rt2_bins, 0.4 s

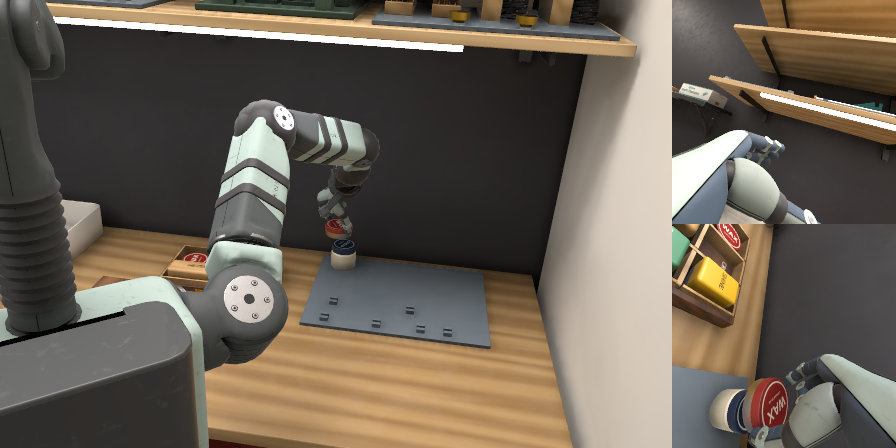R 486 -611 921, 3 -35 -94, 99 10 0, 35, tips 13 7 104, 13 71 105, 6 38 53, -8 36 47. L 542 139 1187, 17 -97 -14, -91 -10 -41, 81, tips 13 10 103, 18 -89 104, 3 -89 105, -11 -90 102. Base. Camera -529 33 1496, 76 -48 -43, -52 -86 4

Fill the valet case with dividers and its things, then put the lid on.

0 169 205 128 128 129 180 192 128 128 128 128 128 128 128 128 128 128 128 128 128 128 128 128 128 128 0 128 128 128 128 128 128 128 128 128 128 128 128 128 128 128
